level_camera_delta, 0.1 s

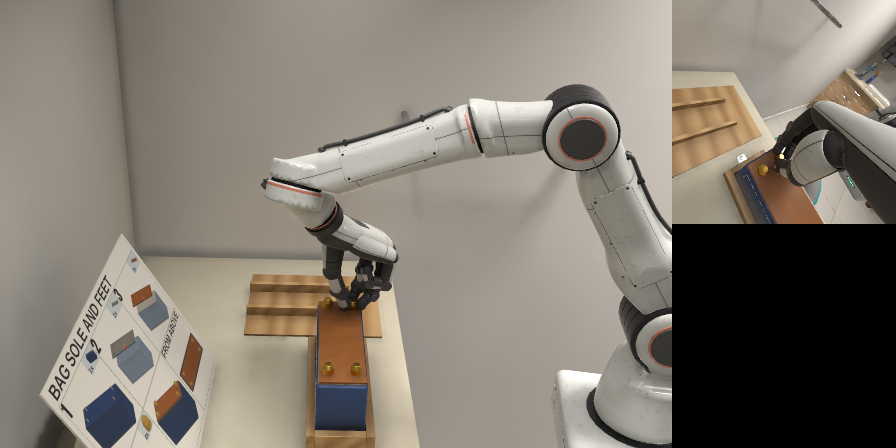R 55 722 1158, -2 100 2, 84 1 54, 6, tips 20 52 176, 34 78 178, 9 81 177, -15 58 89, -31 56 81. Base. Camera 862, 2 45 89, 100 -4 0

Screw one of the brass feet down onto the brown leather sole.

R500501501499513499498t500500500i500500500m500500500r500500500l500500500 B500500500
